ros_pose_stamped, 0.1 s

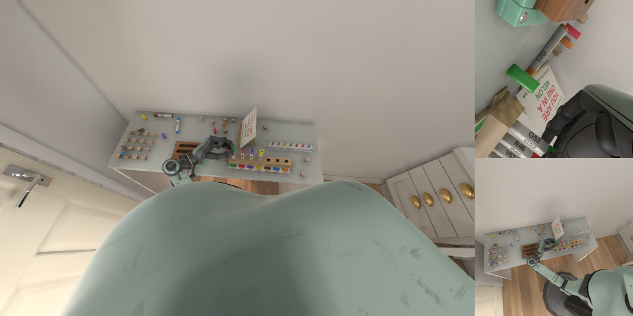R 417 -214 107, -60 -80 -1, 80 -60 -3, 9, tips 19 41 149, 31 69 150, 7 68 150, -13 52 68. Base. Head -33 62. Camera 84 -35 739, 39 -25 -88, -54 -84 0
pose: {position: {x: 0.4173, y: -0.2137, z: 0.1073}, orientation: {x: 0.632, y: 0.326, z: -0.634, w: 0.303}}
gripper: {position: 0.0089}
thumb: {thumb_x: 0.0189, thumb_y: 0.0407, thumb_z: 0.1491}
index: {index_x: 0.0312, index_y: 0.0690, index_z: 0.1500}
middle: {middle_x: 0.0074, middle_y: 0.0684, middle_z: 0.1501}
ring: {ring_x: -0.0132, ring_y: 0.0517, ring_z: 0.0677}
base: {forward: 0.0000, left: 0.0000, turn_left: 0.000}
head: {pan: -0.576, tilt: 1.084}

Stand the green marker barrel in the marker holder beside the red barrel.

pose: {position: {x: 0.4173, y: -0.2137, z: 0.1025}, orientation: {x: 0.632, y: 0.327, z: -0.634, w: 0.302}}
gripper: {position: 0.0000}
thumb: {thumb_x: 0.0219, thumb_y: 0.0612, thumb_z: 0.1427}
index: {index_x: 0.0285, index_y: 0.0593, index_z: 0.1458}
middle: {middle_x: 0.0078, middle_y: 0.0587, middle_z: 0.1458}
